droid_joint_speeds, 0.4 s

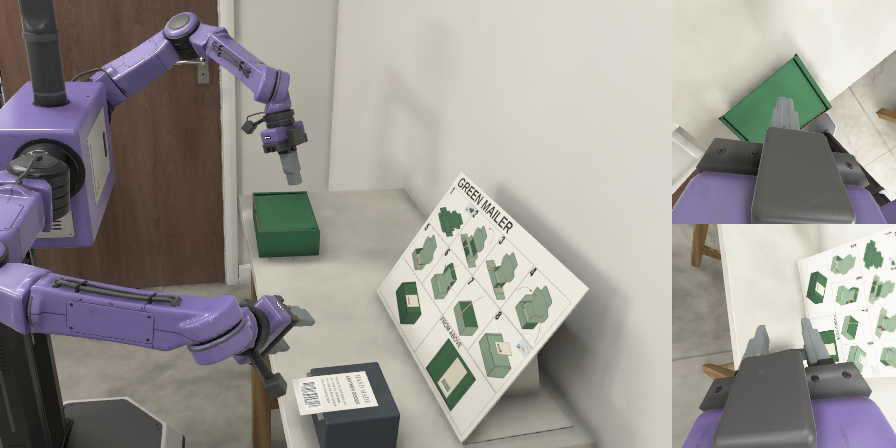R joints 83 99 93 84 -9 -79 -119, 483 -519 1003, 55 65 -53, 66 5 75, 48. L joints 125 20 64 91 -43 -70 34, 541 -7 1036, 23 -25 -94, -73 -68 0, 0. Torso joints 714. Base. Camera 383 -1321 1606, 17 87 -46, 98 -17 6

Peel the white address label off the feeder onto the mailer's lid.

[-0.02, -0.28, -0.24, -1.11, 0.95, -0.84, -0.56, 0.52, 0.00, 0.00, 0.00, 0.00, 0.00, 0.00, 0.00, 0.96, 0.001, 0.000, 0.000, 0.000]
